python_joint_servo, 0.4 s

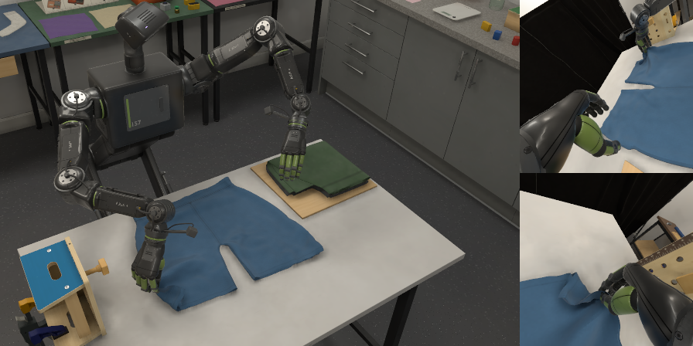R joints 74 26 -72 66 40 -92 87, 640 -245 55, -4 5 -100, 62 -79 -6, 0, tips 16 47 122, 24 58 126, 4 54 124, -12 51 122, -28 53 110. L joints -34 140 8 96 21 28 93, 540 272 196, 17 -17 -97, -69 69 -24, 62, tips 15 -8 125, 21 -85 125, 4 -85 125, -13 -86 121, -28 -88 109. Torso joints 319. Base. Camera 1663 -645 1315, -64 46 -62, 56 83 5
right.servo_j([1.300, 0.462, -1.263, 1.154, 0.692, -1.609, 1.521])
right.gripper.move(0.000)
right.move_thumb(0.016, 0.047, 0.122)
right.move_index(0.024, 0.058, 0.126)
right.move_middle(0.004, 0.054, 0.124)
right.move_ring(-0.012, 0.051, 0.122)
right.move_little(-0.028, 0.053, 0.110)
left.servo_j([-0.590, 2.435, 0.135, 1.671, 0.365, 0.485, 1.615])
left.gripper.move(0.062)
left.move_thumb(0.015, -0.008, 0.125)
left.move_index(0.021, -0.085, 0.125)
left.move_middle(0.004, -0.085, 0.125)
left.move_ring(-0.013, -0.086, 0.121)
left.move_little(-0.028, -0.088, 0.109)
torso.move(0.319)
base.move(0.000, 0.000, 0.000)

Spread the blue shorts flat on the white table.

right.servo_j([1.286, 0.489, -1.290, 1.140, 0.720, -1.557, 1.518])
right.move_thumb(0.019, 0.069, 0.110)
right.move_index(0.020, 0.039, 0.118)
right.move_middle(0.005, 0.049, 0.122)
left.servo_j([-0.593, 2.434, 0.137, 1.671, 0.365, 0.483, 1.613])
left.move_thumb(0.015, -0.009, 0.125)
left.move_ring(-0.012, -0.086, 0.121)
left.move_little(-0.028, -0.087, 0.109)
torso.move(0.320)
